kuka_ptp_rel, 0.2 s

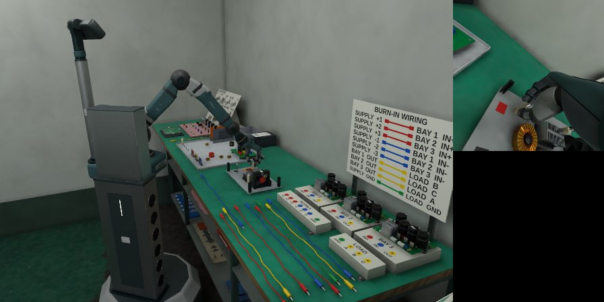R joints 63 34 108 1 0, 341 -512 858, 0 0 -100, 46 -89 0, 17, tips 16 31 124, 21 62 125, 4 63 126. Torso joints 581. Base. Camera -1328 -917 1527, 90 30 -33, 31 -95 -3

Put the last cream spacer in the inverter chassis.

PTP_REL {A1 -0.09, A2 -1.05, A3 0.15, A4 0.88, A5 0.06}
GRIP(22.8)
SET_thumb({thumb_x -0.3, thumb_y -3.0, thumb_z 0.1})
SET_index({index_x 0.0, index_y 4.2, index_z 0.0})
SET_middle({middle_x 0.0, middle_y 3.2, middle_z 0.1})
